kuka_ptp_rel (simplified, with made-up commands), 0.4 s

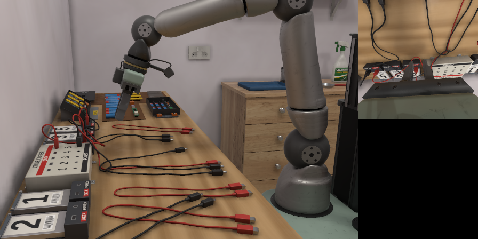R joints 15 5 3 103 5 53 -15, 528 -84 106, 33 0 -94, -2 100 0, 24. Torso joints 304. Camera 538 867 335, -17 -95 -25, -99 17 0

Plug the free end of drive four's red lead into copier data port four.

PTP_REL {A1 -2.73, A2 -0.18, A3 1.44, A4 -2.30, A5 -4.10, A6 17.52, A7 5.72}
